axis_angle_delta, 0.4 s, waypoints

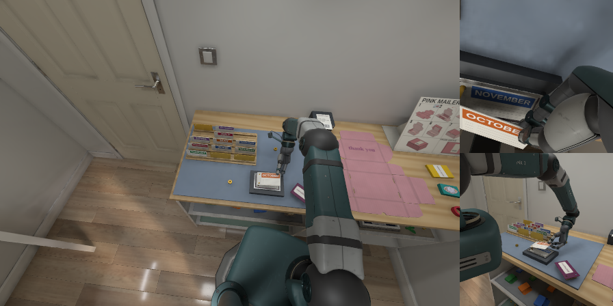R 457 165 80, -99 -3 -15, 15 -35 -93, 0, tips 16 38 125, 23 47 125, 5 52 124. Base. Head 26 57. Camera 3 204 875, 48 24 -84, 44 -90 0

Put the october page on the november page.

position: 0.0 -0.1 -1.1; rotation: -0.32 -0.80 0.50 0.1; thumb: 0.8 2.3 -1.0; index: -0.3 -1.1 -0.5; middle: 0.0 -0.7 -0.4
base: 0.0 0.0 0.0
head: -0.1 0.0
